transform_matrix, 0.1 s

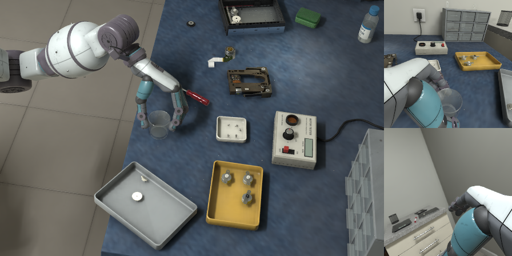R 637 -98 267, 13 87 -48, 93 5 35, 119, tips 21 -14 152, 30 130 154, 6 130 155. L 303 743 39, 53 -21 -82, -39 -92 -3, 49, tips 21 -21 153, 30 -91 155, 5 -90 154. Camera 1332 346 1296, -59 28 -76, 36 93 7
right matrix: -0.332 0.934 0.132 0.637 0.496 0.054 0.867 -0.098 0.802 0.353 -0.481 0.267; gripper: 0.119; thumb: 0.021 -0.014 0.152; index: 0.030 0.130 0.154; middle: 0.006 0.130 0.155
left matrix: 0.748 -0.394 0.534 0.303 -0.337 -0.919 -0.206 0.743 0.572 -0.026 -0.820 0.039; gripper: 0.049; thumb: 0.021 -0.021 0.153; index: 0.030 -0.091 0.155; middle: 0.005 -0.090 0.154

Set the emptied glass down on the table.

left matrix: 0.748 -0.394 0.533 0.303 -0.337 -0.919 -0.206 0.743 0.571 -0.026 -0.820 0.039; gripper: 0.053; thumb: 0.021 -0.019 0.153; index: 0.029 -0.093 0.155; middle: 0.005 -0.093 0.154
